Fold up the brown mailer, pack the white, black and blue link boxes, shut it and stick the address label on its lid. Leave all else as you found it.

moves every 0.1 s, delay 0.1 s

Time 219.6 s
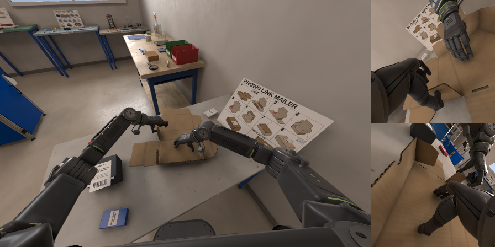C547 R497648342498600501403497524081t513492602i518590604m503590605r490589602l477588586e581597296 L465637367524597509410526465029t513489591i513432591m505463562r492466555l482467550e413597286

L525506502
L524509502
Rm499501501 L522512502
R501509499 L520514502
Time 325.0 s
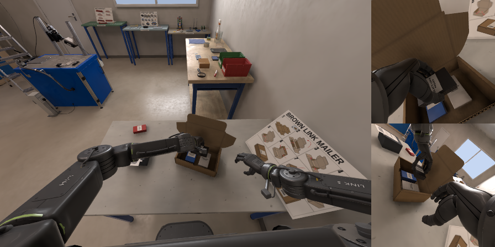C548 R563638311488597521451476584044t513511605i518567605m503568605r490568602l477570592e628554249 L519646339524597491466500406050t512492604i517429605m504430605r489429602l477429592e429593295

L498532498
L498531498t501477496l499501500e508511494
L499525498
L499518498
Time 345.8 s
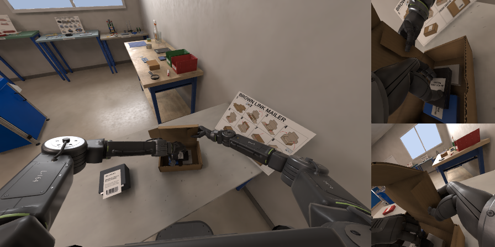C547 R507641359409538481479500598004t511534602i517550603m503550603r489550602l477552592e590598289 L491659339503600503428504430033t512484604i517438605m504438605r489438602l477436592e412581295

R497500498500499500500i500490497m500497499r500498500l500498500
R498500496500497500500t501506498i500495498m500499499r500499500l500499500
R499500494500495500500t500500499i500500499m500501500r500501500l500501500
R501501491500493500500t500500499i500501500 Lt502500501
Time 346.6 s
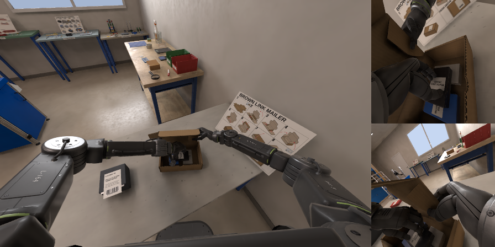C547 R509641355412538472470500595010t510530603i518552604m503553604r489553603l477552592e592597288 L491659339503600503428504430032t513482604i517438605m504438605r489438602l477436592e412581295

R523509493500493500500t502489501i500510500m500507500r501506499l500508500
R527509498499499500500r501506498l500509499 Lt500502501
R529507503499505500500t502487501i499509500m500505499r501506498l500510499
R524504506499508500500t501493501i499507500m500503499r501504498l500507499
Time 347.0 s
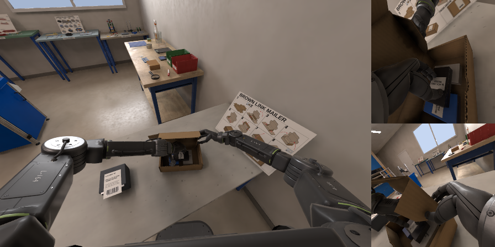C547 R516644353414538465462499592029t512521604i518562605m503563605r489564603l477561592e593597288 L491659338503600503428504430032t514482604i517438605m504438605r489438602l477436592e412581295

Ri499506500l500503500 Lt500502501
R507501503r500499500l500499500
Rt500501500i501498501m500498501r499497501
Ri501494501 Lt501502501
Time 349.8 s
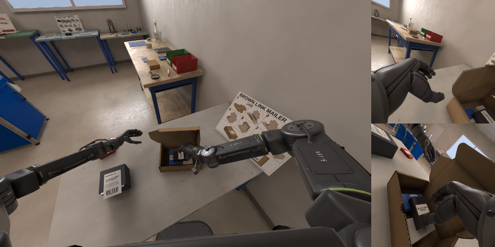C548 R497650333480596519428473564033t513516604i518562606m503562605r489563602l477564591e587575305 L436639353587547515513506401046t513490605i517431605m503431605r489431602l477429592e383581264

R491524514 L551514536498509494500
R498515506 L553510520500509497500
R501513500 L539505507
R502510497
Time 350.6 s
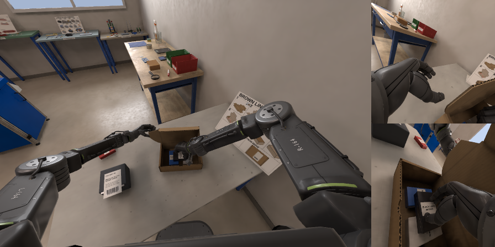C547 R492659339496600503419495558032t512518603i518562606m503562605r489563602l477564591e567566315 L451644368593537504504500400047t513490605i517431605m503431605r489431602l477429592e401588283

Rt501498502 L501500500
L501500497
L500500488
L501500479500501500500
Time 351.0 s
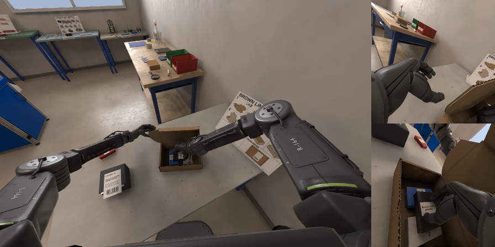C547 R492659339497600502419496558032t512518604i518562606m503562605r489563602l477564591e566565315 L451644368593538504504500400047t513490605i517431605m503431605r489431602l477429592e401588283

Rt501497501 L502500474500503500500
L504501474500504500500
Rt501496501 L508501477500506500500
L512502478499507500500
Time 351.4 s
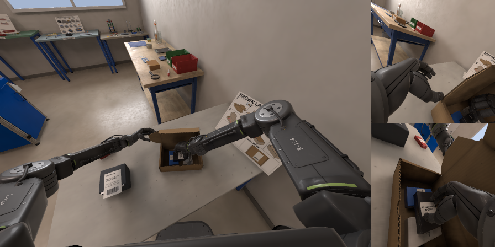C547 R492659339497600502419496558032t512518604i518562606m503562605r489563602l477564591e566565315 L451645361593538502502500400045t512488605i517431605m503431605r489431602l477429592e396588278

L516502481500509500500t500504500
L520502483500511500500t501505500
L523500487500513500500t501507500
L526498490500514500500l500501500
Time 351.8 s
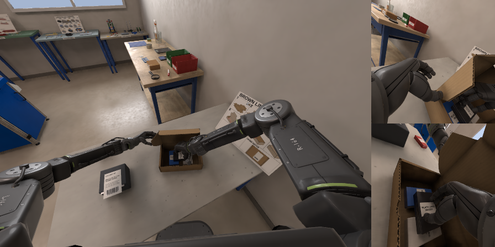C547 R492659339497600502419496558033t513517604i518562606m503562605r489563602l477564591e566565315 L455645354592538494493500400042t512486604i517431605m503431605r489431602l477429592e395587277

L526495494500514500500t501507500
L527494498500513500500t501501500i500502500m500502500r500502500l500503500
L523494501t502493500i500503500
L521494503t502485499i500506500m500503500r500505500l500504500
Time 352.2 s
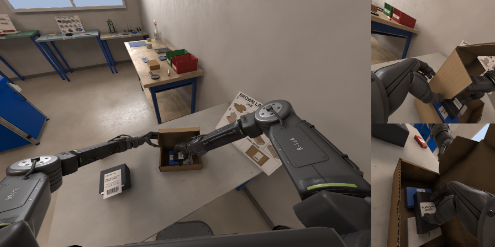C547 R492659339497600502419496558033t512517604i518562606m503562605r489563602l477564591e566565315 L463644351590538479477501403047t511491604i517431605m503431605r489431602l477430592e398586282

Rt501496502 L517494504500499500500t502479497i500509499m500504499r500505500l500504500
L515494505500495500500t503477495i500511498m500505499
L512495505500493500500t502487497i500510498m500505499
L510495506499492500500t501496500i500509499m500504500r500505500l500505500
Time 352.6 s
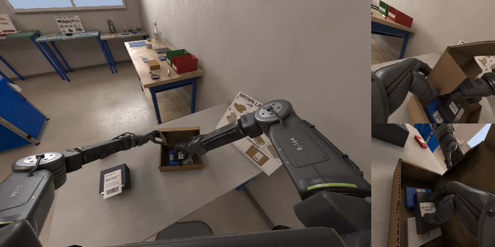C547 R492659339497600502419496558033t512517605i518562606m503562605r489563602l477564591e566565315 L469643352590538477475500403028t512477603i517437605m503436604r489436602l477435592e400586284

L508495506500493500500t501498500i500508499m500504500r500506500l499506500
Rt501496500 L508496506500494500500t502495499i500507499m500504500r500506500l500506500
L507497506500494500500t502491498m500504500r500504500l500504500
L506499506500494500500t503489497i500505499r500503500l500503500
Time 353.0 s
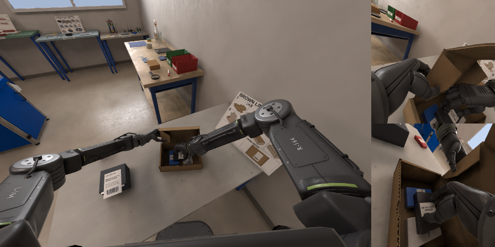C547 R492659339497600502419496558032t512517605i518562606m503562605r489563602l477564591e566565315 L472641354591538485484500401017t511473603i517445604m504442604r489443602l477441592e400586283

L505499506500494500500t502489497i500505499m500503499r500503500l500503500
Rt502496501 L504500505500495500500t502491497i500506499m500504499r500503500l500503500
L503500504500495500500t502491498i500507499r500503500l500503500
L503500504500496500500t502492498m500503500
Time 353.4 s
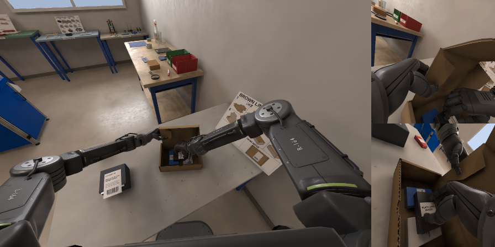C547 R492659339497600502419496558033t512517604i518562606m503562605r489563602l477564591e566565315 L473641356592538491490500400007t512467601i517449603m504446603r489446602l477445592e400587282

L503500502500497500500t502490497i500507498m500503500r500502500l500502500
Rt502495501 L503500501500498500500t502489496i500508498m500503500r500503500l500503500
L503500500i500509497m500503500
Lt502489496l500502500
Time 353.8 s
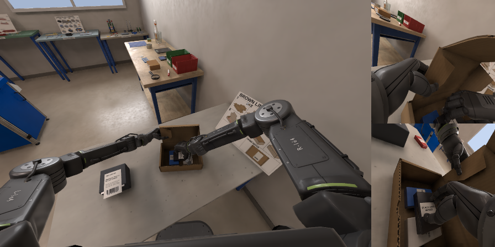C547 R492659339497600502419496558033t512517604i518562606m503562605r489563602l477564591e567565315 L473641357593538494494500400004t512466602i517449604m504449604r489449602l477448592e400588282

Rt502496501 L503500499500501500500t502488495i500510496m500503499r500502500l500502500
L502500497500503500500t501491497i500507498m500502499r500501500l500501500
L501500495500505500500t500497499i500502500m500501500r500499500l500499500
L500501492500506500500t500501500i500499500m500499500
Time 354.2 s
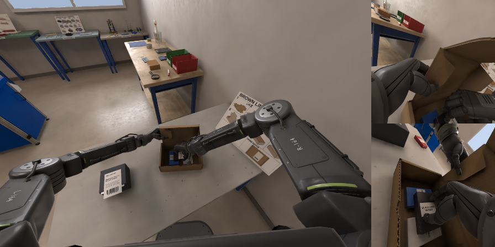C547 R492659339497600502419496558033t512517604i518562606m503562605r489563602l477564591e566565315 L473641356593537493493500400004t512466602i518450604m503450604r489451603l477450592e400588281

L498502489500508500500i500499500m500498500r500498500l500498500
Rt502496501 L495504486500509500500t500499500i500501500m500500499r500501500l500499500
L490506486500511500500t500499500i500501500m500501500r500500499
L486508486500511501500t500501500i500498500m500498500r500498499l500497500
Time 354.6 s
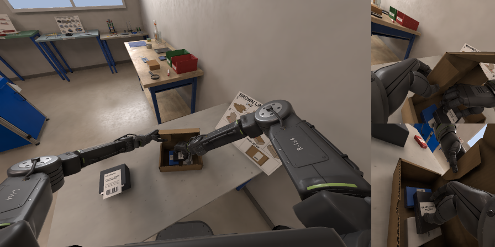C547 R492659339497600502419496558033t513517604i518562606m503562605r489563602l477564591e566565315 L472641353592537486485500401009t512469603i518447605m503447604r489448603l477448592e399587282

L480509489500509501500t501509500i499492500m500493500r501494499l500489500
L476509492499504500500t501506500i499496499m500498499r501497499l499494500
Rt500495501 L473507497499497500500t501512500i499493499m500495499r501494498l499490500
L474505501499492500500t500510501i500493499m500495499r501495498
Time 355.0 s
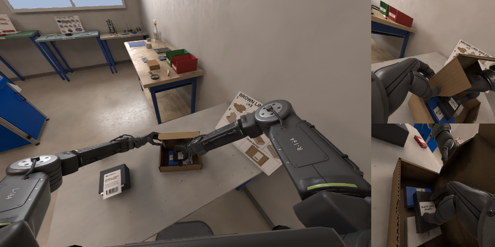C548 R492659339497600502419496558032t514517604i518562606m503562605r489563602l477564591e566565315 L466644349590537478476501403025t512476603i517440605m503438605r490438603l477440592e398586282

L481503502t500508501i500492500r500495498l500495500
L490501502500495500500r500499500
Li500499501m500501501
Li500504501m500502501r500502501
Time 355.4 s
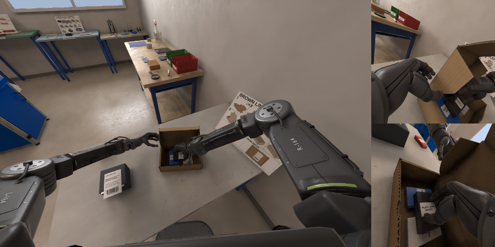C547 R492659339497600503419496558033t512517604i518562606m503562605r489563602l477564591e566565315 L460645350591537484482500402040t512485604i517432605m503434604r490433601l477434592e396586279

hold
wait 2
Rt501496502
L502501501
hold
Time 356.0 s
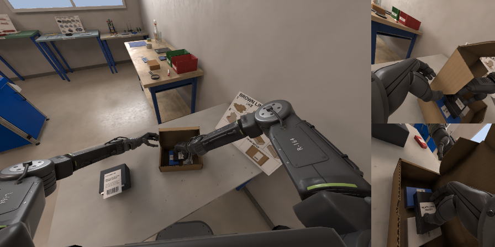C547 R492659339497600502419496558033t513517604i518562606m503562605r489563602l477564591e566565315 L460645350592537484483500401037t512485604i517435606m503436605r490435602l477434592e396586279

hold
hold
hold
R505497488507507509500t501495500 L491500502
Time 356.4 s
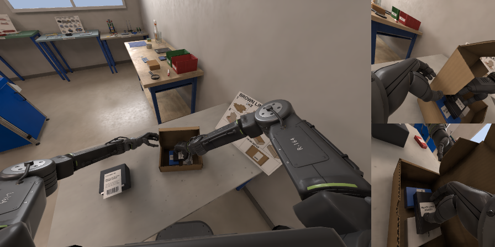C547 R492659339497600502419496558032t513517605i518562606m503562605r489563602l477564591e566565315 L460645351592537484483500401037t512485604i517435606m503436605r490435602l477434592e396587279

R510482480515513516500t501494500i500501500m500501500r500501500l500501500e559545470 L480500504501501501500t500503500i500498500m500498500r500498500l500497500
R514467474521519522500e571554458 L475498511509506506500
R515454476523521524500t500497500i500502500m500502500r500502500l500502500e561546455 L478494516518512512500i500498500m500497500r500497500
R513450478520518523500i500503500m500503500r500503500l500503500e546532461 L481492520525516516500t500504500i500496500m500496500r500496500l500497500
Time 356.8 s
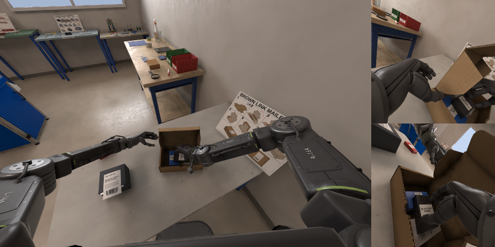C548 R494653333484597518429476566038t514512605i518563606m503563605r489563602l477565591e580574308 L454645352590541483480504402041t512488604i517434606m503434605r490434602l477431592e396586278

R510451484516513520500t499500499i500503500m500503500r500503500e533519470 L482494523527518517500t500502500i500498500m500498500r500498500l500498500
R507453489512509517500t499499499i500504500m500504500r500504500l500503500e525507479 L486497522527518517500t500505500i500495500m500495500r500495500l500496500
R505454492510507515500i500502500m500502500e520503484 L493500520527518518500t500502500i500498500m500498500r500498500l500498500
R505454494509506514500t500496500i500504500m500504500r500505500l500505500e516499488 L502504515528518518500t500506500i500494500m500494500r500494500l501498500
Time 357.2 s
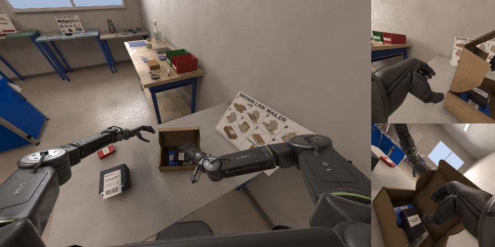C548 R496639329469588536446453570042t513512604i518566606m503566605r489567602l477568591e593582298 L448644359578559482461524411047t512490604i517431606m503431605r490430602l477428592e403585286

R504454494508506514500t500498500i500502500m500502500r500502500l500503500e514498490 L511507511528518518500t500502500i500498500m500498500r500498500l500498500
R502457497506505512500t500495500i500506500m500505500r500505500l500503501 L519511506528518517500t500506500i500494500m500494500r500494500l500494498
R500463500503504510500t500498500i500502500m500502500r500502500 L525514504528518518500t500502500i500498500m500498500r500498500l500497499
R497469504500503508500t500494500i500506500m500506500r500506500l500504499 L528517502528518518500t500507500i500494500m500493500r500494500l500494498
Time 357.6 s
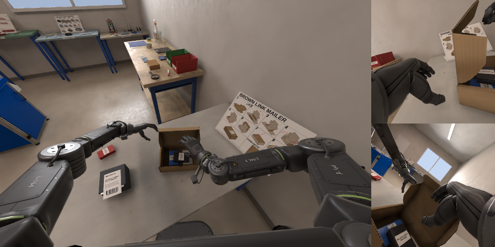C548 R497623327459579546459439568051t513508604i518571606m503571605r489572602l477574592e597582294 L451648364559580491435540435058t512496604i517425606m503425605r490424602l477424591e411585291

R496475506497502506500t500498500i500502500m500502500r500502500l500502499 L529518502528518518500t500503500i500498500m500498500r500498500l500498499
R494478508496502504500t500493500i500506500m500506500r500506500l499506498 L529518502527518517500t500507500i500493500m500493500r500493500l499494497
R494480509495501503500t500498500i500502500m500502500r500502500l499504499 L528517501526518516500
R493481510494501503500t500493500i500506500m500507500r500506500l499507498e496487510 L520512500519513512500m500496500
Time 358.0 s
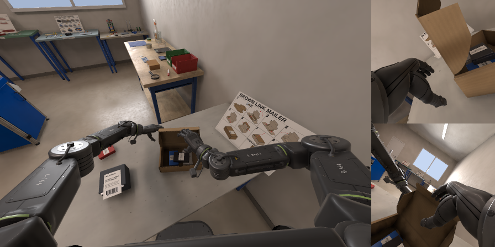C548 R495615330455578544465439571061t513503604i518576606m503576605r489577602l477576591e598579295 L460654366541591508416541464071t512502604i517419606m503419605r490419602l477421590e415586293

R493484511494501503500t500497500i500502500m500503500r500502500l500503499e494486511 L511506499r500499500
R492487512493501502500t500493500i500506500m500507500r500506500l500506497
R491491515491501501500t500497500i500503500m500503500r500503500l500504498
R490497519489500500500t500494500i500506500m500506500r500507500l499506497
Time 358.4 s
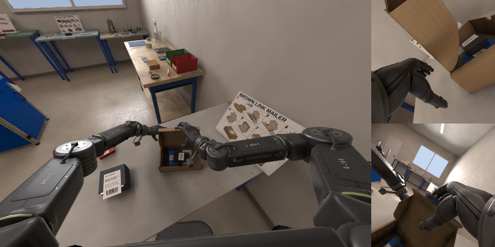C548 R493609334453579539467444576073t512496605i518582606m503582605r489582602l477581589e596575298 L463657366535592516410538477075t512504604i517417606m503417605r490416602l477419589e417586294

R490503524486499498500t500497500m500503500r500504500l499504498
R490509526485498497500t500495499i500505499m500506500r500506500l499506497
R490515526483499496500t500498500i500502500m500503500r500502500l500503498
R492530522479499494500t500497499i500502499m500503500r500503500l500504498e478484517
